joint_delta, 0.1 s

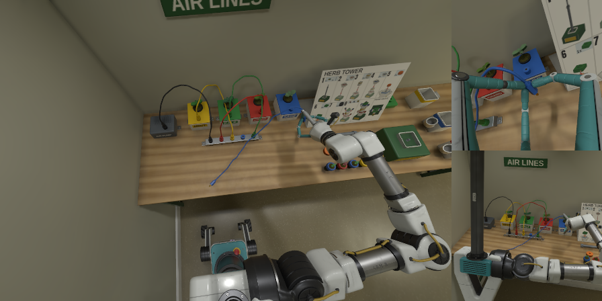R joints 141 90 -113 109 -105 44 -12, 719 -428 142, 84 7 -54, -40 -58 -71, 10, tips 0 -9 165, 13 10 169, -9 1 165. Torso joints 131. Base. Camera 312 -17 848, 36 -4 -93, -12 -99 -1

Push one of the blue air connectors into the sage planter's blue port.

R472418478464351423746490t500506497i486490492m510499496 B500500500
